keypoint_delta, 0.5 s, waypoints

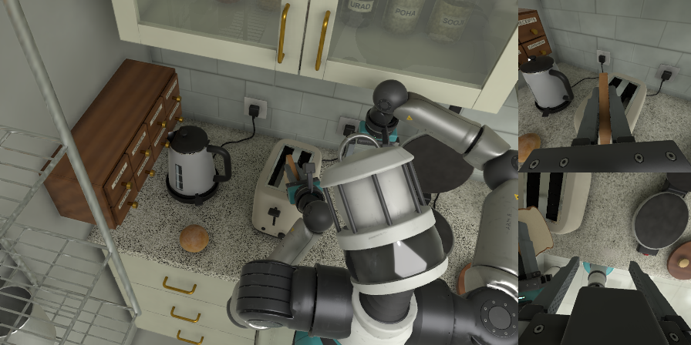R 299 815 704, 0 100 0, 99 0 -12, 80. L 128 883 754, -18 37 91, 97 -10 23, 12. Camera 1194, 4 77 64, 100 -5 0

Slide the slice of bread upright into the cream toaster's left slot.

R500500500500501500500501500 L455499589575507487583505509
